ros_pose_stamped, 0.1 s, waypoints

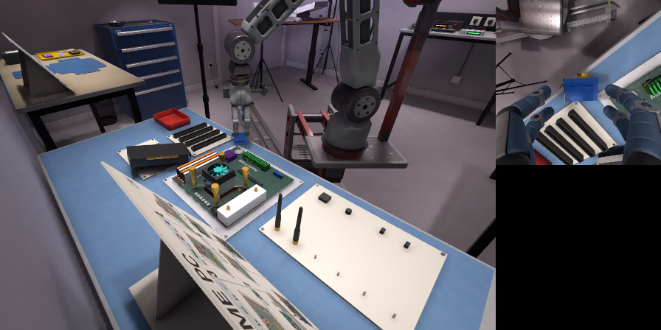R 392 -403 55, -7 -1 -100, 99 11 -7, 81, tips 18 -49 147, 18 49 147, -18 48 147, -18 -48 146. Base. Camera 1159 -365 439, -81 -1 -59, -1 100 -1
pose: {position: {x: 0.3925, y: -0.4032, z: 0.0553}, orientation: {x: -0.667, y: -0.744, z: 0.029, w: 0.022}}
gripper: {position: 0.0811}
thumb: {thumb_x: 0.0184, thumb_y: -0.0486, thumb_z: 0.1469}
index: {index_x: 0.0184, index_y: 0.0486, index_z: 0.1469}
middle: {middle_x: -0.0184, middle_y: 0.0483, middle_z: 0.1465}
ring: {ring_x: -0.0184, ring_y: -0.0482, ring_z: 0.1464}
base: {forward: 0.0000, left: 0.0000, turn_left: 0.000}

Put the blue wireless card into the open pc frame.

pose: {position: {x: 0.3922, y: -0.4024, z: 0.0506}, orientation: {x: -0.669, y: -0.742, z: 0.029, w: 0.023}}
gripper: {position: 0.0816}
thumb: {thumb_x: 0.0184, thumb_y: -0.0488, thumb_z: 0.1469}
index: {index_x: 0.0184, index_y: 0.0489, index_z: 0.1469}
middle: {middle_x: -0.0184, middle_y: 0.0487, middle_z: 0.1465}
ring: {ring_x: -0.0184, ring_y: -0.0486, ring_z: 0.1464}
base: {forward: 0.0001, left: -0.0001, turn_left: 0.000}
